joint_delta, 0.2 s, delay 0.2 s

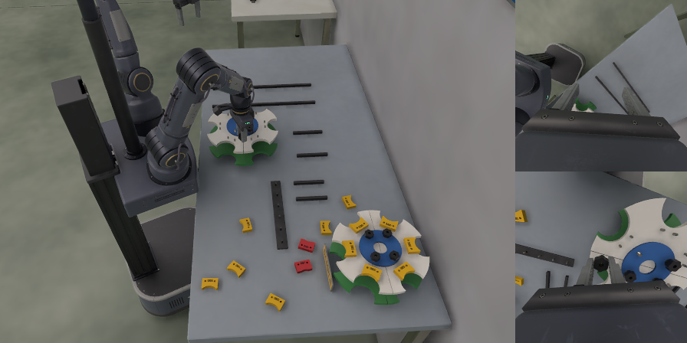R joints -8 20 10 122 -30 49 -139, 351 -144 1000, -1 0 -100, 2 100 0, 26. L joints 20 0 8 85 -20 90 -80, 365 387 1222, 0 1 -100, 92 39 0, 81. Torso joints 574. Base. Camera -81 -1185 2036, 29 61 -74, 90 -44 -1

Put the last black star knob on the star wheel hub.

R447608585438458524350488 L500499500501501500500500 B500500500
